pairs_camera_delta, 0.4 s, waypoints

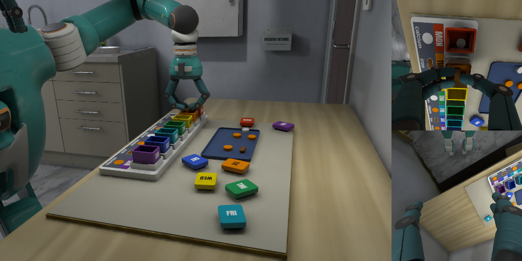R -320 -144 445, 3 94 33, 68 -26 69, 126, tips 0 -75 146, 12 74 147, -12 74 147. L -24 -57 905, 2 95 33, 96 7 -28, 6, tips 0 13 129, 12 -10 130, -12 -10 131. Base. Camera 310, -3 -94 -33

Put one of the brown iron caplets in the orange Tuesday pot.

R: position x=+0 y=+0 z=+0 | L: position x=+1 y=-4 z=-2 grip=+19 thumb thumb_x=+0 thumb_y=+9 thumb_z=+0 index index_x=+0 index_y=-11 index_z=+0 middle middle_x=+0 middle_y=-11 middle_z=+0 | base forward=+0 left=+0 turn_left=+0.0
